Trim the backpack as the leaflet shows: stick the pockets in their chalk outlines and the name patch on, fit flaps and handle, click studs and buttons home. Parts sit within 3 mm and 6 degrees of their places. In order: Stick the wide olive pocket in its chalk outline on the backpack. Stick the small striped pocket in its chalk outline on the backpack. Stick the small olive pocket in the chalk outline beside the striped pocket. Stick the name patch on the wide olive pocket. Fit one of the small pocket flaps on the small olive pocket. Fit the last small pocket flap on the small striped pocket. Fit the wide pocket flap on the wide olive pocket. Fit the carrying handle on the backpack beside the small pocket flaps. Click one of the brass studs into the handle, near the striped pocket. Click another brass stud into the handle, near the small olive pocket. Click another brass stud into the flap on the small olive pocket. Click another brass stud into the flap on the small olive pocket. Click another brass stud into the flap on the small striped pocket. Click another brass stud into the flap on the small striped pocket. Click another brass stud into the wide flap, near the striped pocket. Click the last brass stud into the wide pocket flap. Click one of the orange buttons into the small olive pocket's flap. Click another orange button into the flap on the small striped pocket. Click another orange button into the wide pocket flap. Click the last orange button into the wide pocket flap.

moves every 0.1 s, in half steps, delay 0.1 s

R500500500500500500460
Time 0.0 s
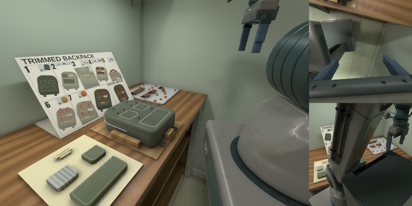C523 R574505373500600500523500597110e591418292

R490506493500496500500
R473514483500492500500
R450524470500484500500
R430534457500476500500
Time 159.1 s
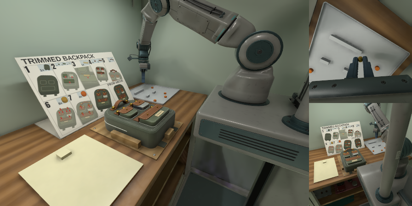C523 R480562480499600501477499597012e505457409

R504482390499436498500
R506482393499436498500
R504482392500436500500
R504480392500438500500e532444443
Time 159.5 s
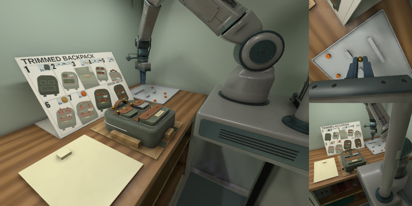C523 R480559457499600500435499576012e510443397

R504480390501438498500e532450443
R504482390499436498500e535452448
R506482393498436499500e537454453
R506482393500438500500
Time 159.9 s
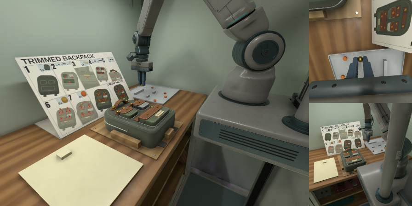C523 R481555434500600500408500538012e518432385

R504482390500438500500
R504486390500438500500
R504490390498436499500
R504494390498436499500
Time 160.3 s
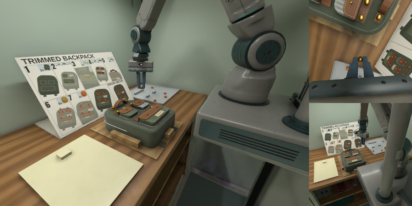C523 R482552411500600500400500493012e526425377

R504496390500438500500e527482460
R504498390500438500500e521486458
R504500390500436500500
R504502390498436499500
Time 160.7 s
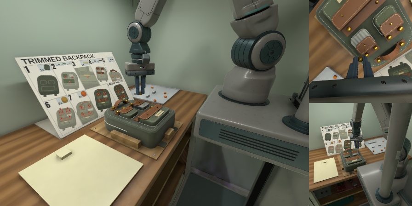C523 R483551388500600501414500449012e531422369

R504502390498438499500
R505502395500440500500
R505504403500446500500
R503510428500464500500
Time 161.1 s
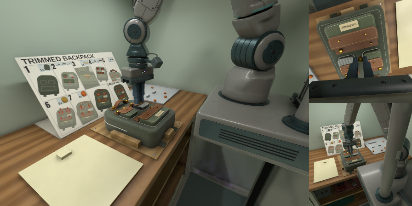C523 R483552365500600501444500417012e533421363

R503516457498484499500
R501512482
R500504494
hold
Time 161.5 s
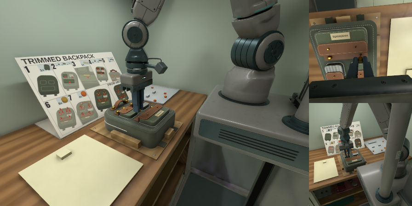C523 R483554359500600500450500413012e532422361

hold
R499512502
R499522502e485512489
R499526502e481514488
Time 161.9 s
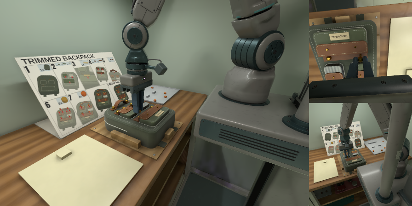C523 R483557360500600500450500414012e530423360

R500522500502500501500e483512493
R500518500e486508498
R502514501e490508499
Re494504500
